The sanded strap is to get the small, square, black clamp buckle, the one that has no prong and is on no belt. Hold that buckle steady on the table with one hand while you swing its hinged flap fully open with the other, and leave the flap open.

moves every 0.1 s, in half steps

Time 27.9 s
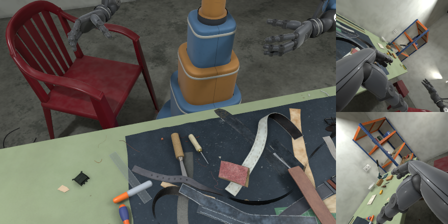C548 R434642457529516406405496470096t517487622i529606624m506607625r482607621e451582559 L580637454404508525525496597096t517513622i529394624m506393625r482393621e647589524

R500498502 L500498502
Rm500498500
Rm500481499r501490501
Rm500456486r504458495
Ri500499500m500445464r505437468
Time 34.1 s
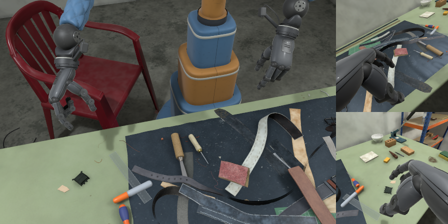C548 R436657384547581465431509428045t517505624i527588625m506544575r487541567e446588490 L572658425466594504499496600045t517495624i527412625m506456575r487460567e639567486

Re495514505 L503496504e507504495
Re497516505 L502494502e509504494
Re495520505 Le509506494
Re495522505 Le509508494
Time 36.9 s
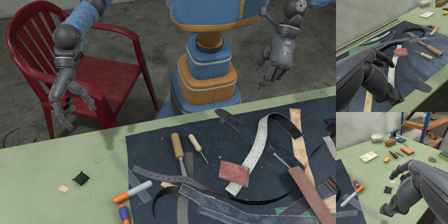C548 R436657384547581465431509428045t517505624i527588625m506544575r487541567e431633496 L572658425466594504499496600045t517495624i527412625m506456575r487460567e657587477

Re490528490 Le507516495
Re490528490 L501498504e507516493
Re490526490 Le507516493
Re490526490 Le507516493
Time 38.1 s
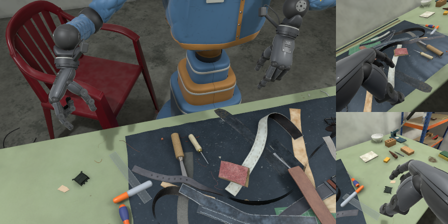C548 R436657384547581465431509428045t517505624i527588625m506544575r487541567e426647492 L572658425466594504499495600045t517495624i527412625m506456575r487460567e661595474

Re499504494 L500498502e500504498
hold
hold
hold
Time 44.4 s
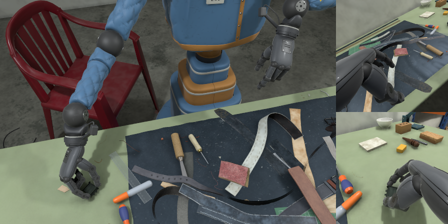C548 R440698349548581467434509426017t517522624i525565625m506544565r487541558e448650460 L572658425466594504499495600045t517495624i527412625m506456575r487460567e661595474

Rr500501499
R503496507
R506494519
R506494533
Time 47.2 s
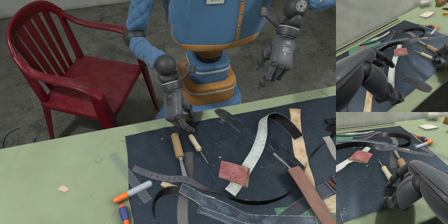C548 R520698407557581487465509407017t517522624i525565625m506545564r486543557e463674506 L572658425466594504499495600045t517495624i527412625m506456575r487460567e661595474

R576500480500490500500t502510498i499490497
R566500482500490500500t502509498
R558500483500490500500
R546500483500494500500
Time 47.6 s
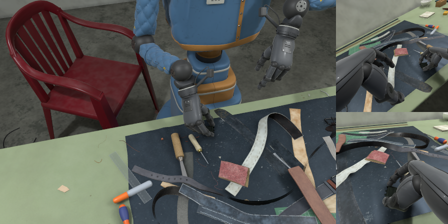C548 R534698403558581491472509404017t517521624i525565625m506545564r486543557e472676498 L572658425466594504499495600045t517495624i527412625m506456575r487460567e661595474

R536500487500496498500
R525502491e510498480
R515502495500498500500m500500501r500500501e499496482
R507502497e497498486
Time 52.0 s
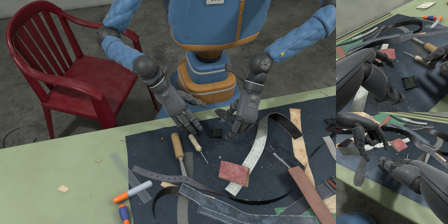C548 R514689419542582538536523410033t572591581i533639601m506642612r480622614e442660486 L548690400466594503500496600045t517495624i527412625m506456575r487460567e628616460

Rt488518489i500501499m500511492
Rt494502501i499495505m500492506r499510492
Rt495492510i499491509m500450521r502478512
Rt487486515i498479516m500407497r507424511
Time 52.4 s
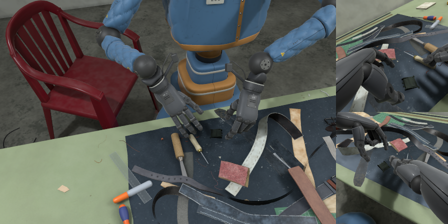C548 R514689419542582538536523410013t559596582i532634606m506617623r480626612e442660486 L548690400466594503500496600045t517495624i527412625m506456575r487460567e628616460

Rt479481515i497476516m500408457r508401474
Rt478485510i498481511m500444443r505429446
Rt486491504i499490505r501473447
Rt495495502i500496501
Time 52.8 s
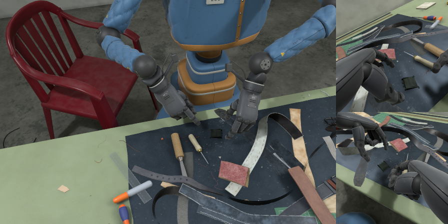C548 R514689419542582538536523410000t537579594i530611620m506540570r487538564e442660486 L548690400466594503500496600045t517495624i527412625m506456575r487460567e628616460

Rt498497502m500500493
R502498502t498499501i500499500r500500497 L500498502t500498500i500503500
R508498500m500501497r500500499 L493506503t500492500i500505500
R514500501t499500499 L485516505t500491500
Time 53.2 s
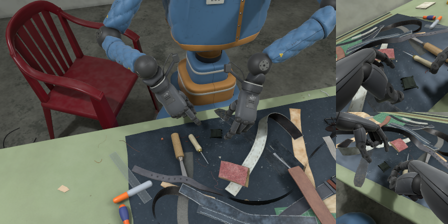C548 R515689418542582538536523410000t535577595i530610620m506540565r487538559e442660485 L547691400466594504500496600039t517491624i527416625m506456575r487460567e627617460

R521508502 L481524506t500497500i500505500
R525514501t500500499 L477530506t500498500i500505500
R523518502 L479528506t500498500
R514520501 L487524505t500498500
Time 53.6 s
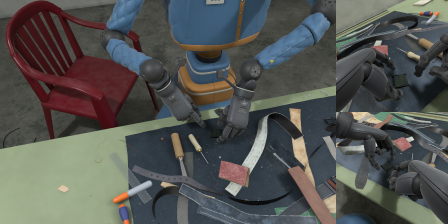C548 R519693418542582538536523410000t535577595i530610620m506540565r487538559e445662485 L542698401466594504500496600032t517487624i526421625m506456575r487460567e622622460

R509516502 L493514503t499500500i500502500m500500499
R507510503 L497508505t500495500i499507499m500500498r500500498
L498504502500500502500t500499500i500502500m500500499r500500499
Li500498500
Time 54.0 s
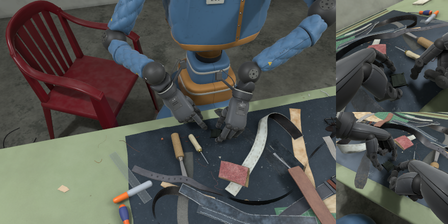C548 R520695419542582538536523410000t535577594i530610620m506540565r487538559e447663485 L541699401466594504500496600030t516487624i526425625m506456574r487460566e620624461

L500504502500500500500t501499500m500500501r500500501
hold
Lt501498500
hold
Li500498500
Lt501497500
R500498500
hold
Lt502497500
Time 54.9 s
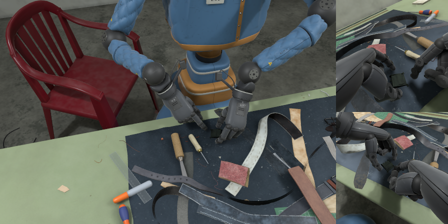C548 R520696418542582538536523410000t535577594i530610620m506540565r487538559e447663485 L541699401466594505500495600032t516487623i526422625m506456575r487460567e620624461

Li500498501
hold
L499502504t501494500i500504500
L499498504i500505500
Lt500495500
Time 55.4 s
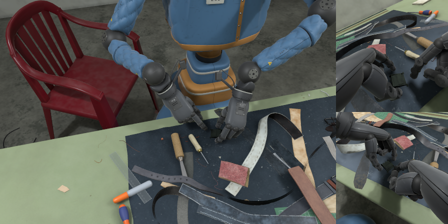C548 R520696418542582538536523410000t535577594i530610620m506540565r487538559e447663485 L541699401466594504500495600028t517485623i526425625m506456575r487460567e620624461

L500498502t500495500i499505500
Li499506500
Li499506500
L502498502t500495500i499506500
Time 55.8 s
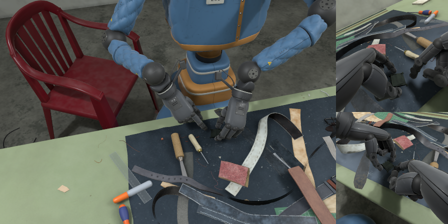C548 R520695418542582538536523410000t535577594i530610620m506540565r487538559e447663485 L541699401466594504500495600023t516484624i525431625m506456575r487460567e620624461

Lt500495500i499506500
Lt500494500i499506500
Lt500494500i499506500
Lt501493499i500506498
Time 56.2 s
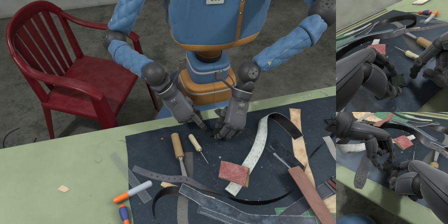C548 R520695418542582538536523410000t535577594i530610620m506540565r487538559e447663485 L541699401466594504500495600019t516482624i525437626m506456575r487460567e620624461

Lt502481496i499517493m500500497r500500498
L502504502t503470491i498526487r500500497
L502510502t504466489i498528486m500500497e492502500
L502518502t505466489m500500497r500500497
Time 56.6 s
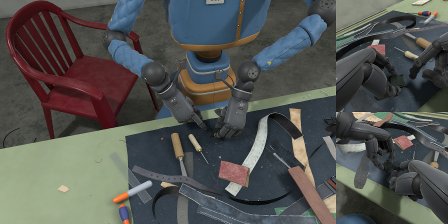C548 R520695418542582538536523410000t535577594i530610620m506540565r487538559e447663485 L540699401465594504500496600013t515479623i524443623m506456572r487460564e620623461

L506528501t505468490i498525487m500500497r500500497
R500498500 L507530503i498524488m500500497r500500497
Lm500500497r500500497
hold
Lm500500497r500499497
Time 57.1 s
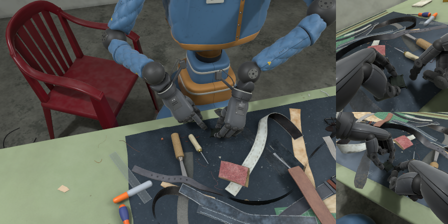C548 R520695419542582538536523410000t535577594i530610620m506540565r487538559e447663485 L540699401464593503500497600014t514481623i524444623m506456567r487460560e620624461

hold
L507520505t502483497i499512495m500500499r500500499
L507504505t500499500i500499500m500500502r500501502
L507496503t500501500m500500502
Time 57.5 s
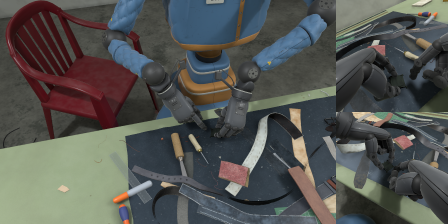C548 R520696418542582538536523410000t535577594i530610620m506540565r487538559e447663485 L540699401465593503500496600014t514481623i524444623m506456566r487459558e620624461

L505494503t500502500i500499500
Lt500502500i500498500
L503496504t500503500i500497500
L502498502502500500500t501506500i501485501m500500503r500500502
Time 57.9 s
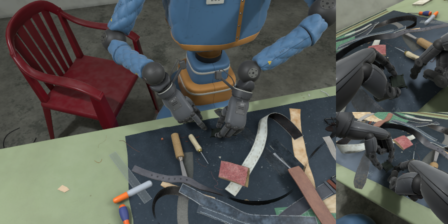C548 R520695418542582538536523410000t535577594i530610620m506540565r487538559e446663485 L541698401466594504500496600018t514483623i525442623m506456567r487460560e621623461

L504500501506500499500t502504500i502479502m500500505r500500504
L504502501506500499500t502500500i502480501m500500505r500500505
L502502502t502497500i501493501m500500504r500500504
L501502504i500501500r500500503
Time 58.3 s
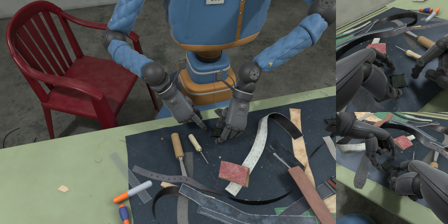C548 R520695418542582538536523410000t535577594i530610620m506540565r487538559e446663485 L541699401466594507500492600031t516486623i526421625m506456573r487460565e620623460

L501502504m500500502
hold
Li500503500
hold
L501502506500500500500t500496500i499505500
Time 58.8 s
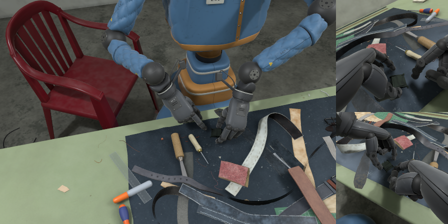C548 R520695418542582538536523410000t535577594i530610620m506540565r487538559e446663485 L541699400466594506500493600028t517484623i526422625m506456575r487460567e620623460

L503500506498500500500
L503498506496500501500t500496500
Lt500496500i499505500
Li499505500
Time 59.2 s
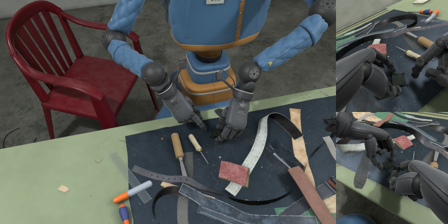C548 R520695418542582538536523410000t535577594i530610620m506540565r487538559e446663485 L541699401466594505500495600021t517480623i526428625m506456575r487460567e621623461

Lt500496500
Lt500496500i499505500
Lt500496500i499505500
Lt500495500i500502500
Lt501495499i500504499m500500499
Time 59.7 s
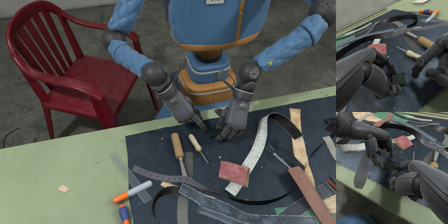C548 R520695418542582538536523410000t535577594i530610620m506540565r487538559e446663485 L541699401466594505500495600017t517478624i525432625m506456575r487460567e621623461

Lt501489497i499510497m500500497r500500497
Lt502484496i499515495
Lt501485496m500500497r500500497
Lt502484497i499515496m500500497r500500497
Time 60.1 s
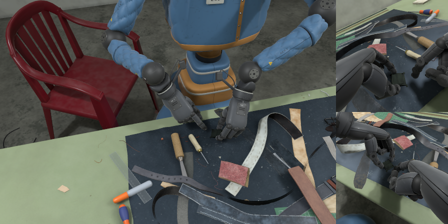C548 R520695418542582538536523410000t535577594i530610620m506540565r487538559e446663485 L541699401466594505500495600015t516476623i525433625m506456571r487460563e621623461

Lm500500497r500500497
L503502504t503485497m500500497r500500497
L503510504t503482495i498518494m500500497r500500497
L505518503t503480495i498520493m500500497
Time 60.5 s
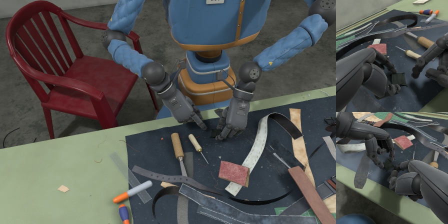C548 R520695418542582538536523410000t535577594i530610620m506540565r487538559e446663485 L541699401466594505500495600015t516476623i525433625m506456567r487460559e621624461

L505524503t503477493i498522491m500500497r500499498e492510501
L505528503t503474492i498525490m500500497r500499498
Lt504471490i498527488
Lt504469490i498528488m500499498r500499499
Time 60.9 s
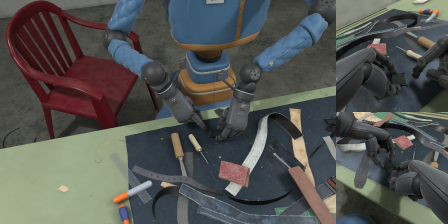C548 R520695418542582538536523410000t535577594i530610620m506540565r487538559e447663485 L542699401465594506500494600015t516476623i525435624m506456564r487459557e620623460

hold
Lr500499499
Lt503481495m500500506
hold
Lm500500506
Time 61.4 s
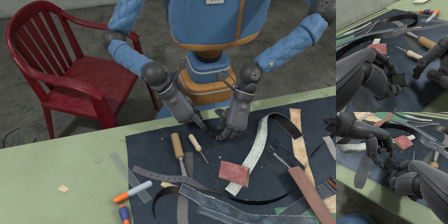C548 R520695418542582538536523410000t535577594i530610620m506540565r487538559e447663485 L542699400465594506500494600016t517478623i525437624m506455569r486458556e620623460

L504526509t502479495m500499507
Lm500499507
Lt501486497m500498507
Lm500499506
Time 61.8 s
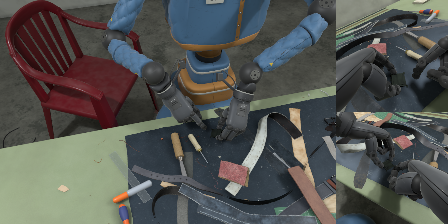C548 R520695418542582538536523410000t535577594i530610620m506540565r487538559e447663485 L542699400465594505500494600017t517479623i525437624m506454576r486458556e620623460

Lt501486498m500500505
Lm500501504
Lm500501503
Lt501489499m500501503
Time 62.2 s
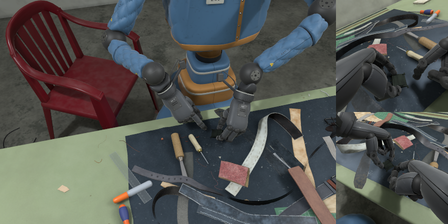C548 R520695418542582538536523410000t535577594i530610620m506540565r487538559e446663485 L542699400465594505500494600017t517480623i525438624m506455582r486458556e620623460

Lt501490499m500501504
hold
Lm500503502
Lm500501504
hold
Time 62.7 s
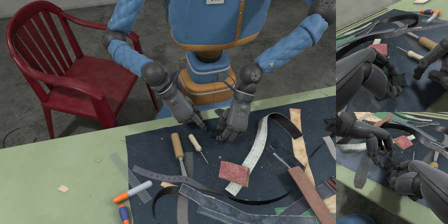C548 R520695418542582538536523410000t535577594i530610620m506540565r487538559e446663485 L542699399465594505500495600016t517481623i525439624m506457588r486458556e620623460

Lt500493499m500500504
Lm500500504
Lm500500504
Lm500500504
Lm500500504
Lt500494500m500500504
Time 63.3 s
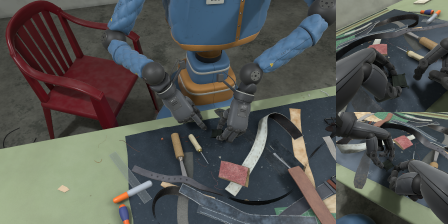C548 R520695418542582538536523410000t535577594i530610620m506540565r487538559e446663485 L542699399465594505500495600017t518482622i525440623m506457595r486458556e620623460

Lm500500504
Lm500500504
Lm500500504
Lm500500504
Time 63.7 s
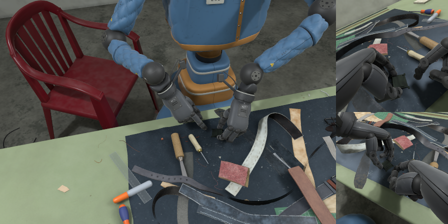C548 R520695418542582538536523410000t535577594i530610620m506540565r487538559e446663485 L542700399465594505500494600018t518485623i525442623m506457601r486458556e620623460

Lt500493500m500499504
Lm500499504
Lm500499504
Lm500501503
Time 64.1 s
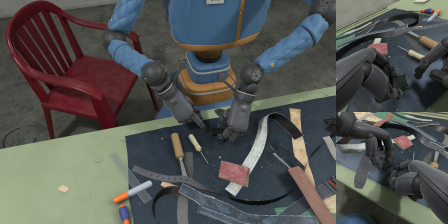C548 R520695418542582538536523410000t535577594i530610620m506540565r487538559e446663485 L543700400466594505500494600020t517487623i524445622m506456606r486458556e620623460

Lm500499504
Lt500492500m500498504
Lm500498504
Lm500498504
Lm500498504
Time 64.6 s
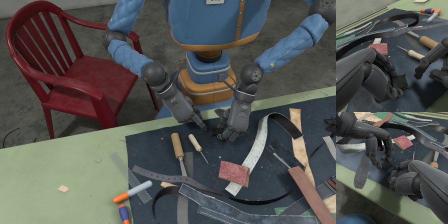C548 R520695418542582538536523410000t535577594i530610620m506540565r487538559e446663485 L542700399466594505500494600021t517487623i524445622m506455611r486458556e620623460

Lm500498504
Lt500493500m500498504
Lm500498503
Lm500497504
